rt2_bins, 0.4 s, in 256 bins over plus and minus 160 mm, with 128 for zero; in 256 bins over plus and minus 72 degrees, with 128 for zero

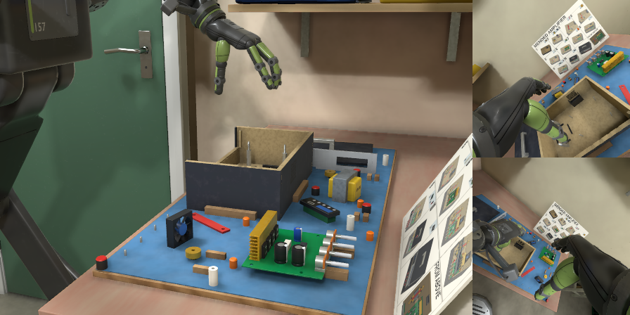R 418 -85 409, 0 0 -100, 100 0 0, 96, tips 15 -12 123, 21 106 124, 4 106 125, -13 107 122, -28 104 102. L 499 39 228, 16 -4 -99, -97 17 -17, 96, tips 15 12 123, 21 -106 124, 4 -106 125, -13 -107 122, -28 -104 102. Base. Camera 795 -942 390, -29 91 -29, 95 30 -1

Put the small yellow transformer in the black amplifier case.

0 124 130 130 128 128 128 0 128 128 128 128 128 128 128 128 128 128 128 128 128 128 128 125 130 129 128 128 128 0 128 128 128 128 128 128 128 128 128 128 128 128 128 128 128 143 119 132
